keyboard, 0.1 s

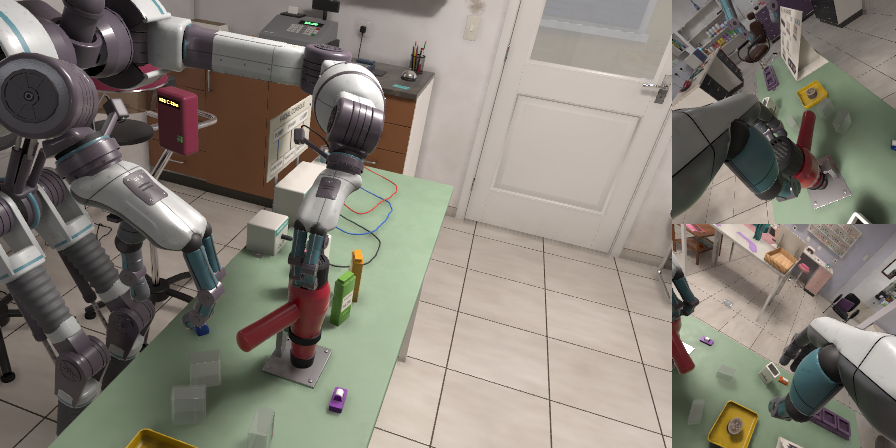R -154 400 511, 0 100 0, 95 0 -32, 57, tips 21 19 153, 30 97 155, 5 96 155. L 15 513 781, 0 100 1, 26 -1 96, 69, tips 21 -13 153, 30 -103 155, 6 -102 154. Camera 740, 5 48 88, 99 -11 0

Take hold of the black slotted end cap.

L> s1 q7 x1
